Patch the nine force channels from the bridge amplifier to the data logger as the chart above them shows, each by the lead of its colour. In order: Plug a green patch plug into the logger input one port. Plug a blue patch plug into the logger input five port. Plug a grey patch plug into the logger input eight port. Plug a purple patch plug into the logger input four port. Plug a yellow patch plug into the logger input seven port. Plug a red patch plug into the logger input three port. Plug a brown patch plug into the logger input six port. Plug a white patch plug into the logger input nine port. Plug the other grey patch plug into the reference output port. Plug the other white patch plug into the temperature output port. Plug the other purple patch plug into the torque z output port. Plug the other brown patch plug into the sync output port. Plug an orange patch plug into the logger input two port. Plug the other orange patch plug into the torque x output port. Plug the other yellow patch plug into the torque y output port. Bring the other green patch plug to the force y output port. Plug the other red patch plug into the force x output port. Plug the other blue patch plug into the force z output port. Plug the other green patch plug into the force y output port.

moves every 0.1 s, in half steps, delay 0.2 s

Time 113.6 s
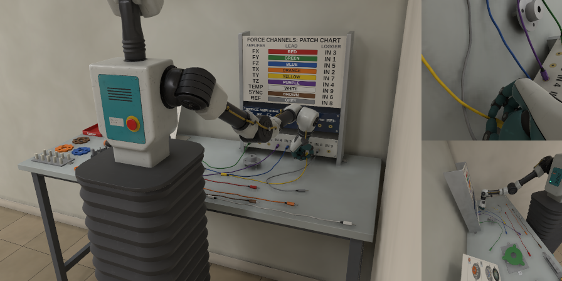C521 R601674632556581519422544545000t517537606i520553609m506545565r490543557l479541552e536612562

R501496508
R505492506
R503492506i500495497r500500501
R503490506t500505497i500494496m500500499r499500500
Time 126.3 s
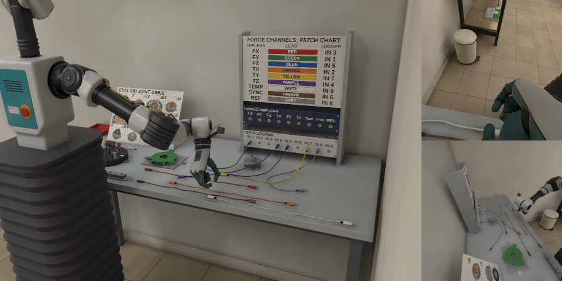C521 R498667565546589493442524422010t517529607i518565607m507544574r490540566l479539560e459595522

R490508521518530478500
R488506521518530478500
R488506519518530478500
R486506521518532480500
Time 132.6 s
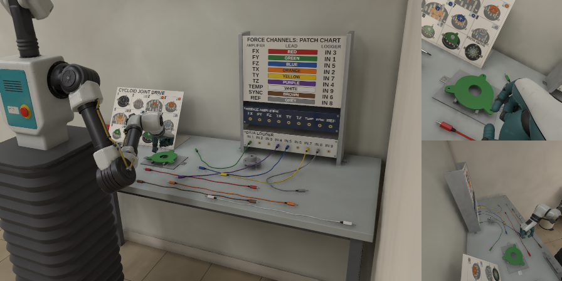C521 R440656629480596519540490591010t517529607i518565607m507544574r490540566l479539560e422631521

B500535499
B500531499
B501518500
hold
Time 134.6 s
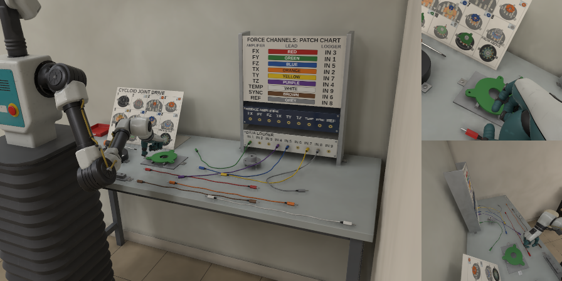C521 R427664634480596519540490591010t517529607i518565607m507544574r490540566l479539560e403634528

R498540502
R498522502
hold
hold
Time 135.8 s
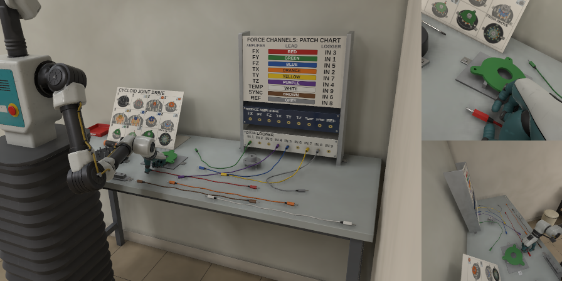C521 R428683634480596519540490591010t517529607i518565607m507544574r490540566l479539560e395637530

hold
hold
Rt500505500i500495500
hold
Ri501495500
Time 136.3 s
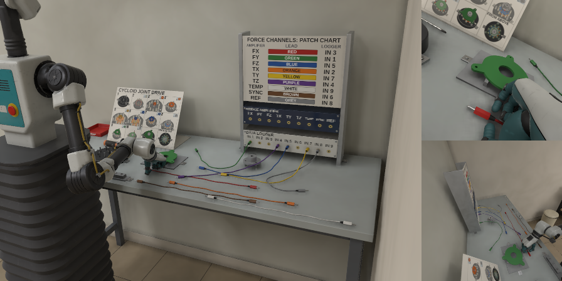C521 R428684634480596519541490591010t518530606i518564607m507544574r490540566l479539560e394637530

R500502502i501495500
Ri501495500
Rt499501501i500495500
Rt499502501i500495500
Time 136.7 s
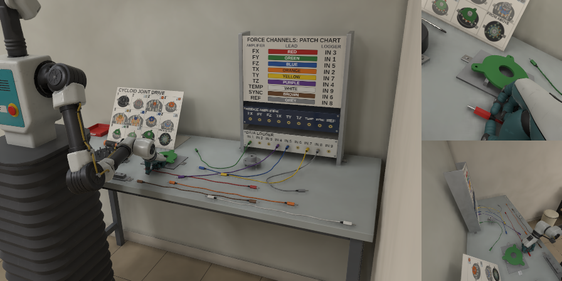C521 R428684634480596519541490591002t518535606i519559608m507544574r490540566l479539560e394637530

Rt500503501i499500500
Rt500501499i501498498r500500499l500500499
Rt500504497i501495496m500500497r500500497l500500497
Rt500505496i501492495l501500497
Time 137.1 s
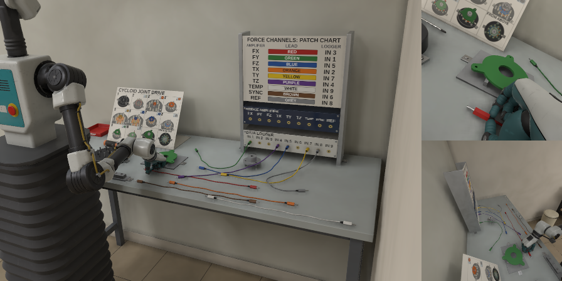C521 R428684634480596519541490591000t518536606i519555608m507544574r490540566l479539560e394637530

R498500502i501493496m500500497r500500497
Rt500507497i501493497m500500497r500500497l501501497
Rt500505498i501495498m500500497
Rt500503499i500497499m500500497r500500497l500500498
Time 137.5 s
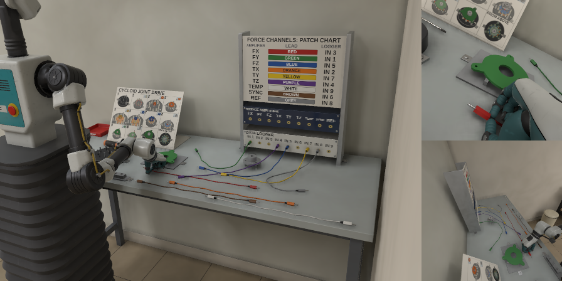C521 R428685634480596519541490591000t518536605i519553606m507544571r490540563l479539557e394637530

Rt500503499m500500497r500501497l500500498
Rm500500497
R498496502t500504499i501496498m500500497r500501498l500501498
R500486502t500505499i501495498r500501498
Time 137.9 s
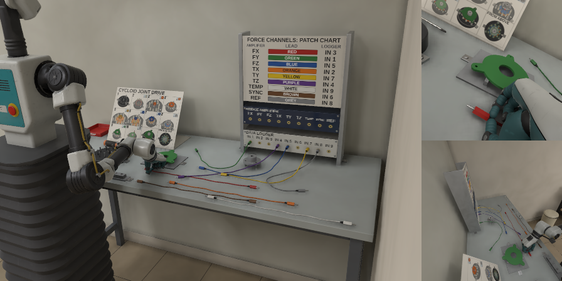C521 R428684634480596519541490591000t518536605i519553607m507544567r490540559l479540554e394637530

R505472506t501504499i501496499m500501498
R515458511t500503499i500497499m500501499r500502499l500501499
R532450519t500504498i500496498m500501500l500501500
R557448529m500500501r500501501
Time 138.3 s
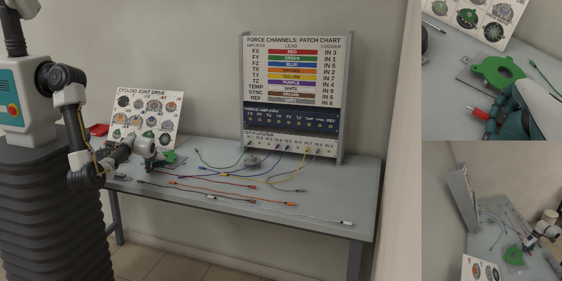C521 R429682634480596519541490591000t518536606i519553608m507544564r490541557l479541552e395637530

R578450539
R595460546498502500500
R605468549498506500500
R605476551496514502500
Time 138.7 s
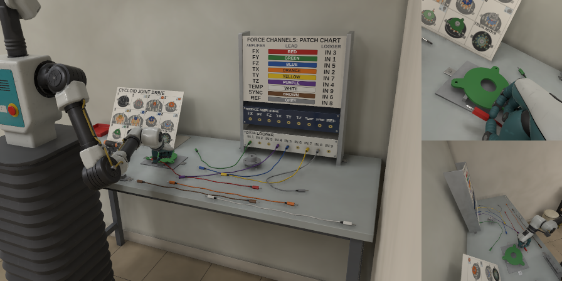C521 R441672640480596519540490591000t517536606i519553608m507545564r490543558l478542552e415632535

R603482549494520503500i501496498
R592486544492530505500t501505497i501495497r499500499
R577492535492536505500t501506497i501494497m500500499l500500499
R563494528492542505500t501507497i501493496
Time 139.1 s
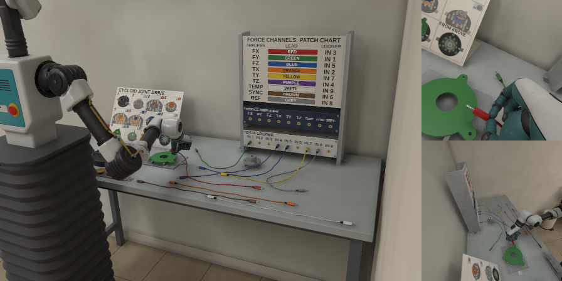C521 R462668649480596518549494587000t517536606i519552608m507545564r490543558l478542552e424631549

R550496522492542505500t501508497r500501499
R540496518494542505500t501509496i502492495
R533496515496542502500t501508496
R529496513496542502500r500500499
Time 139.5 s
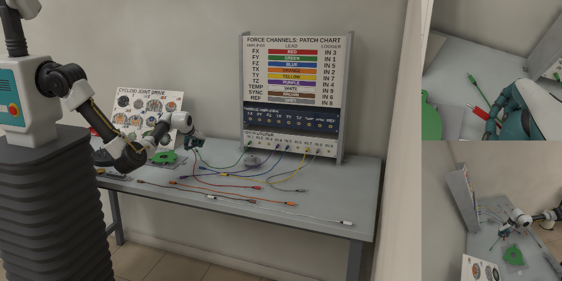C521 R473667654480596519568500573000t518537606i519552608m507545563r490543557l478542551e424633559

R527498512496542502500t501509496
R525496514498542502500
R523498512500540500500
R523496510502542500500t501507496i499493496m500501499
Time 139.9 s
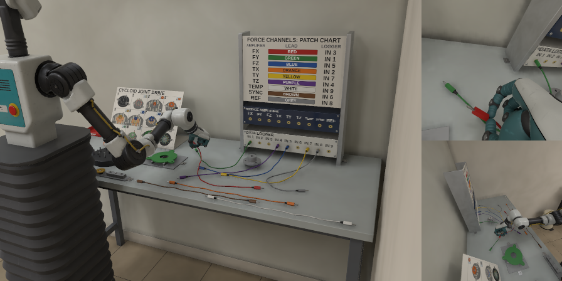C521 R480667657483596521586504550000t518537607i522552608m507545563r490543556l478542551e422634569

R521496508502542500500t500504497i498495497
R521496510502542500500m500500501r500500501
R519496510504540500500t500504498l501500501
R519496508504540498500
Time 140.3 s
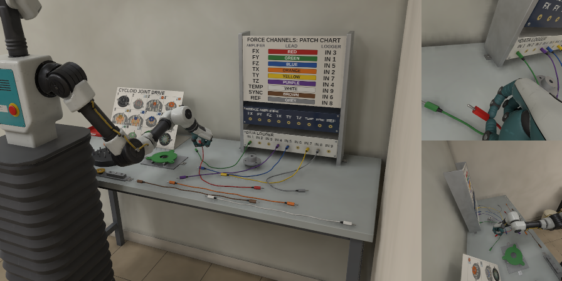C521 R485667659489596526597505524000t517537607i520552608m507545563r490543556l478542551e419635577

R519496508506542497500m500500501r500499501
R519496508506542495500
R519496510508542495500
R519496510507540493500
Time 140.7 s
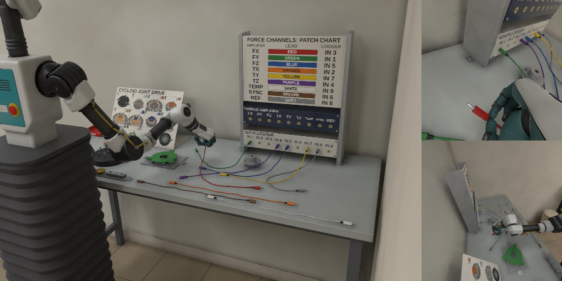C521 R491667662498595532600504493000t517537607i519552608m507545564r490542557l478542552e416634586

R521496510507538493500
R523496510507536493500
R527494512507532493500
R529492513506520495500
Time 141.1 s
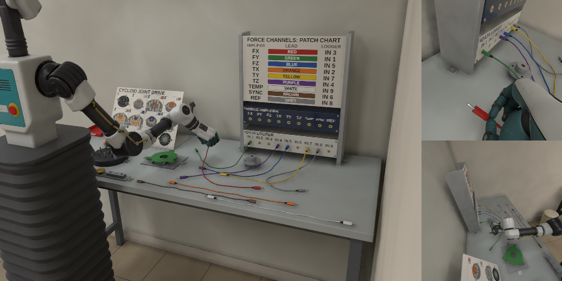C521 R496667664511593535594501467000t517537607i519552608m507545564r490542558l478542552e415632594

R529492513502510498500
R519492506
R506494501
hold
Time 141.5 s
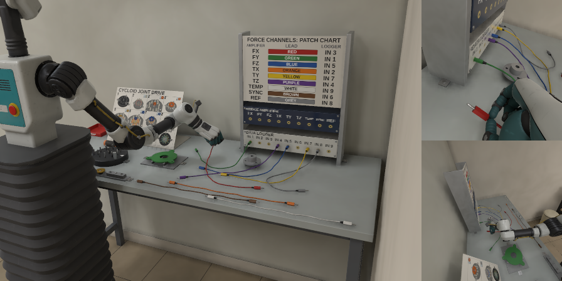C521 R502667667518592536589500455000t517537607i519552608m507545564r490542558l478542552e417628600

hold
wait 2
R496496498
R496494496
hold
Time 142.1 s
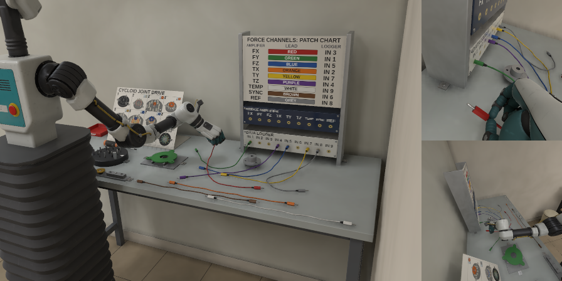C521 R502666667518592536589500455000t517537607i519552608m507545564r490542558l478542552e417628600

hold
hold
hold
R498496500 B500494500
B500486500
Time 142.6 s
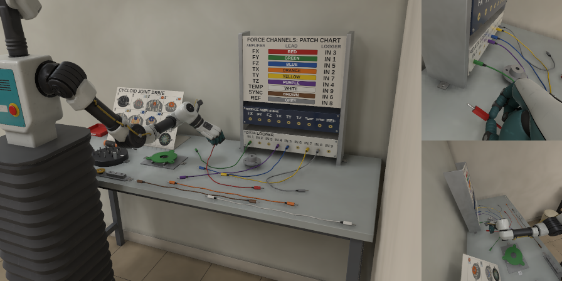C521 R502666666518592536589500455000t517537607i519552608m507545564r490542558l478542552e417628600

R502498498502500500500 B500477500
B499469500
B499461500
B500456499
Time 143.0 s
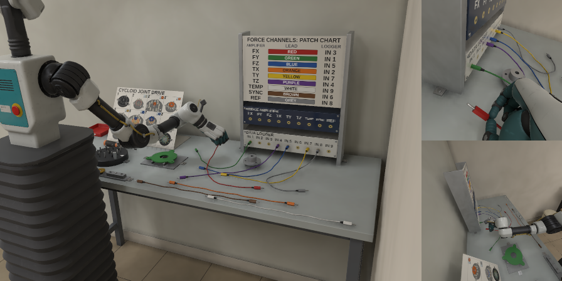C521 R508666664518592536589500455000t517537607i519552608m507545564r490542558l478542552e422628597

B500452499
B499450500
B499450500
B499451499
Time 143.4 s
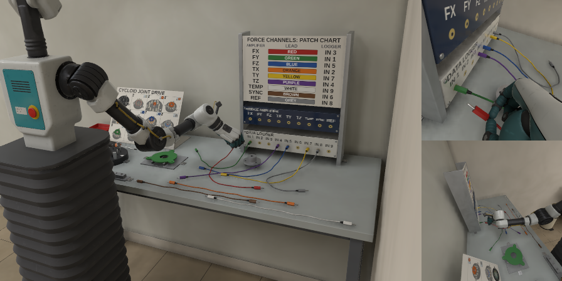C521 R529666654518591536589500455000t517537607i519552608m507545564r490542558l478542552e444628587

B499453499
B500459500
B500465500
B500473500
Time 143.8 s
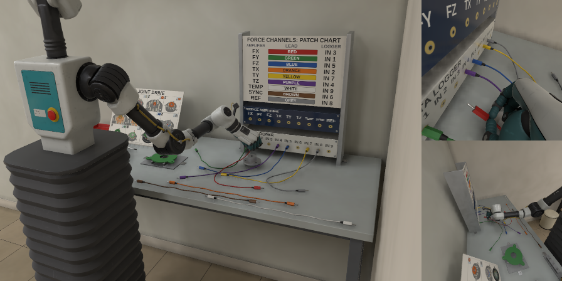C521 R545666646518591536589501455000t517537607i519552608m507545564r490542558l478542552e457628580

B500481500
B500489500
hold
hold
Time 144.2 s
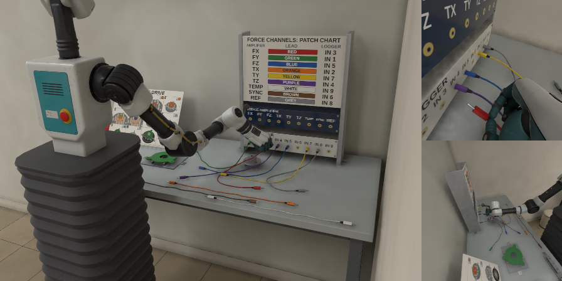C521 R554666642518591536589500455000t517537607i519552608m507545564r490542558l478542552e468628576

hold
hold
hold
hold
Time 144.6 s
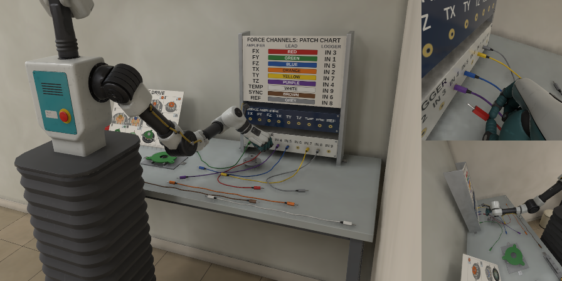C521 R554666642518591536589500455000t517537607i519552608m507545564r490542558l478542552e469628575

hold
hold
hold
hold
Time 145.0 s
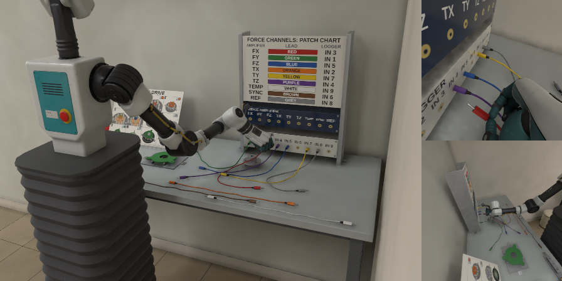C521 R555666642518591536589500455000t517537607i519552608m507545564r490542558l478542552e469628575

hold
R501492506
R503490514
R508490523
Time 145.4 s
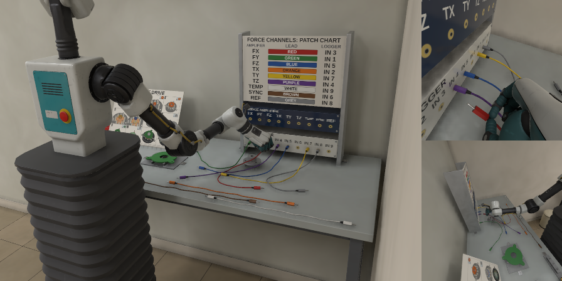C521 R554666642518591536589500455000t517537607i519552608m507545564r490542558l478542552e469628575

R508498525
R508518523500500498500
R506536520
R503542512
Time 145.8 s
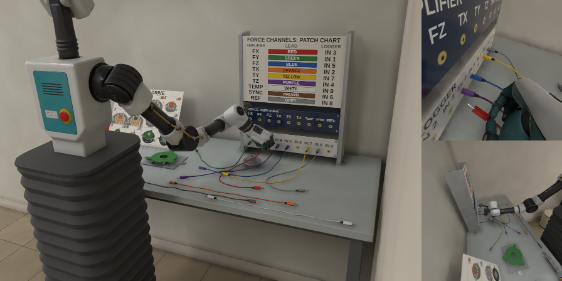C521 R556666646518591536589500455000t517537607i519552608m507545564r490542558l478542552e470625580

R501532508t501505498
R500516502
R498504500
hold
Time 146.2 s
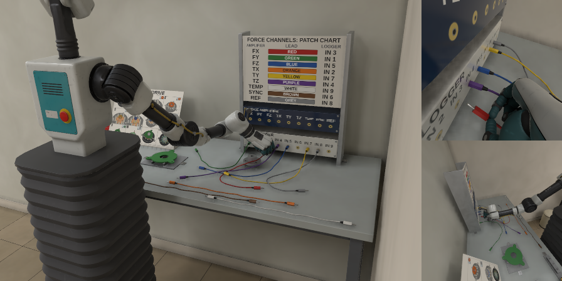C521 R558674649518591536589500455000t517537607i519552608m507545564r490542558l478542552e471621584

hold
R501494506500490500500
R503494514500480500500
R505492514
R503494510500492500500
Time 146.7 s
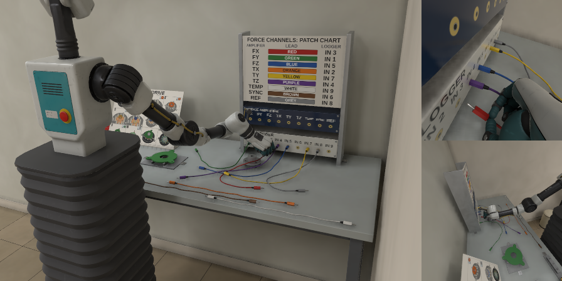C521 R558674649518591537590500457000t517537607i519552608m507545564r490542558l478542552e471621584

R501496508
R499496506
R496490502504500500500
R496484498506500499500
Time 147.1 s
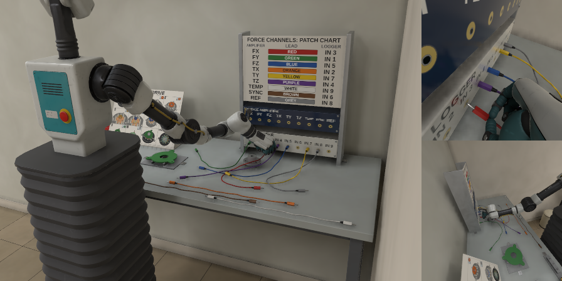C521 R559674652515591538593500464000t517537607i519552608m507545564r490542558l478542552e472620586

R498484496506500497500
R498484496506500497500
R498484498506500497500
R498482500506500497500
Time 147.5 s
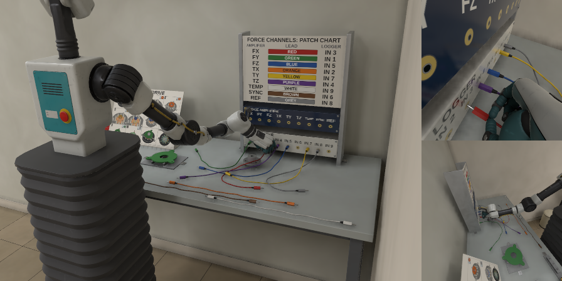C521 R559673652515590540593500464000t517537607i519553609m507545564r490542558l478542552e472621584

R498484500506500497500
R498486500506500497500i501495497
R498490502i501494496
R498494502
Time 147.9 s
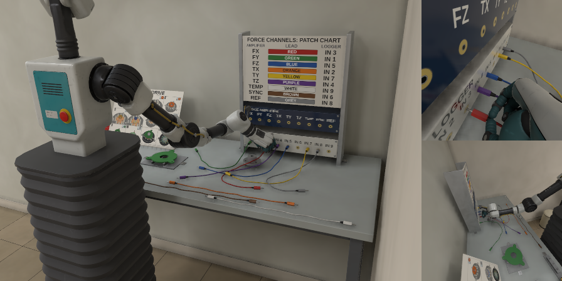C521 R559670652517589543593500464000t517537607i519553609m507545564r490542558l478542552e471623582

R498496504t501506497r500501499
R498498504t501507497i501493496m500500499l500500499
Rt501508496i502492495
R498496504r500500499
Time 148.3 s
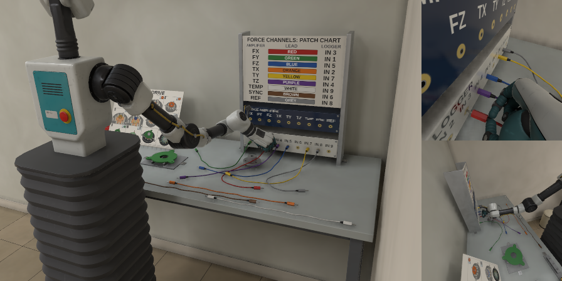C521 R559670652517588545593500464000t517536607i519553609m507545564r490543557l478542552e471623582

Rt502509495i502491494
Rm500500499
hold
R496496502
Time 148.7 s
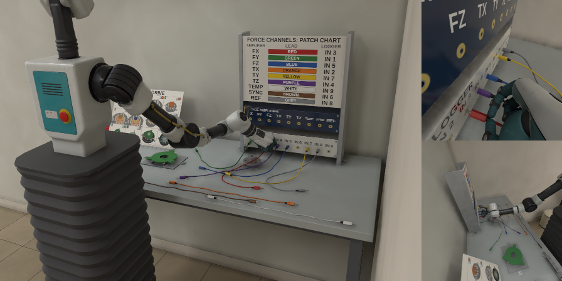C521 R559670652517588545593500464000t517536607i521553609m507545564r490543556l478541551e471623582

R499496506
R499496512
R501494516
R502494520
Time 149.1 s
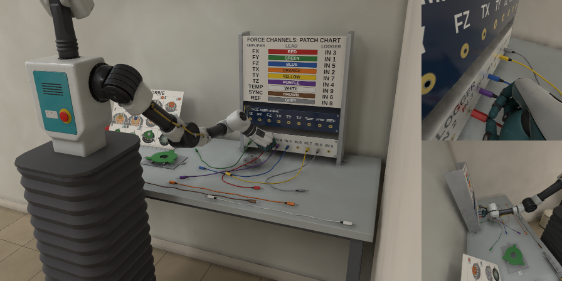C521 R559670653517588545593500464000t517536607i519553608m507545563r490543556l478541551e471622582

R502494526
R505492528
R505492528
hold
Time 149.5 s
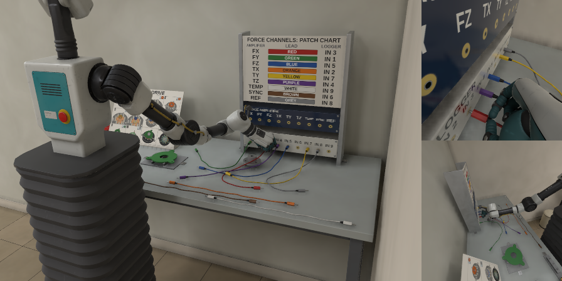C521 R559670653517588544593500463000t517536607i519552608m507545563r490543556l478541551e472620584

hold
hold
R499496508
R496496502
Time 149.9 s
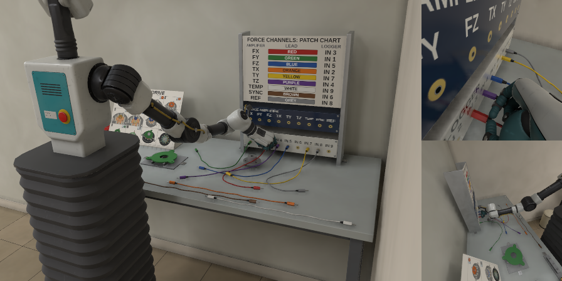C521 R560670655517588544593500463000t517536607i519552607m507545563r490543556l478541551e472619586

R496498498
R493498495
R493498495500500500500
hold
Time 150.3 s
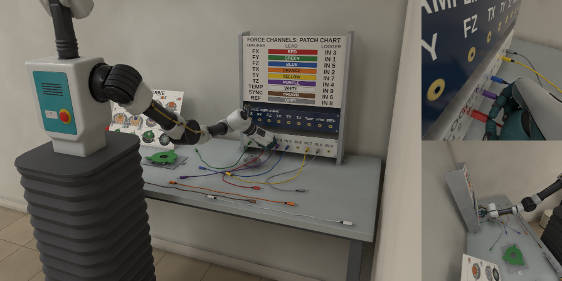C521 R560669655517588545593500464000t517536607i519552607m507545563r490543556l478541551e472621584

hold
R498498500i501492496
R500498504t500506496i500497498m499500503r500500502l500499501
R501496506t499500498i498506500m499499506r500498506l501499503
